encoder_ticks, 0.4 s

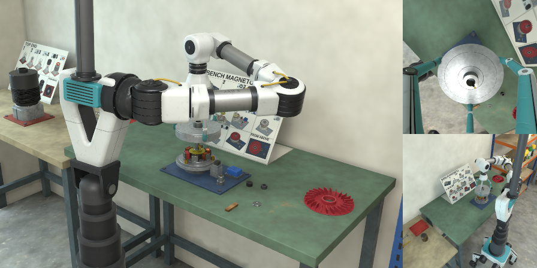R joints 93 56 -71 129 -79 105 -33, 343 -172 162, 0 0 -100, 30 -95 0, 149, tips 0 -80 199, 70 42 200, -71 42 200. Torso joints 313. Base. Camera -994 -1008 791, 79 48 -38, 53 -85 1
3109,2688,1240,3517,1154,3240,1670,149,0,-80,199,70,42,200,-71,42,200,313,0,0,2048

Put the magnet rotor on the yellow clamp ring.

3097,2682,1231,3519,1138,3229,1687,135,0,-41,201,23,11,200,-25,12,201,314,0,0,2048
